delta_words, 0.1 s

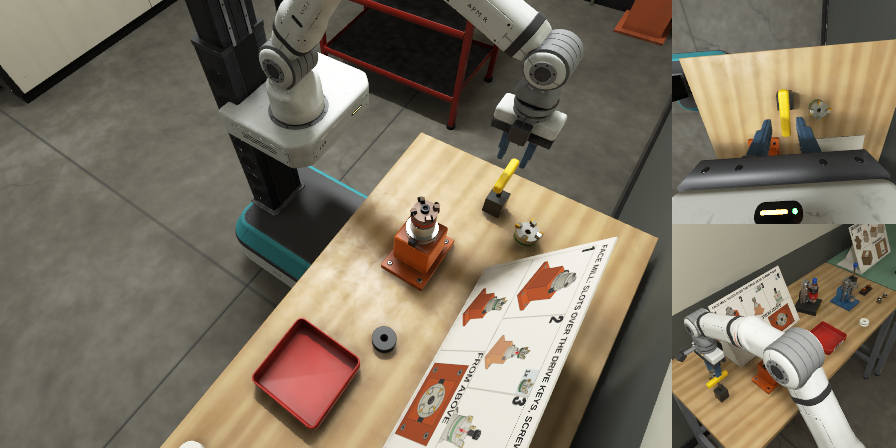R 295 688 578, -1 100 0, 81 1 -58, 34. Base. Camera 864, -7 84 54, 100 8 0

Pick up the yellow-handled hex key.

R right 1 down 4 tipaway 0 B500500500
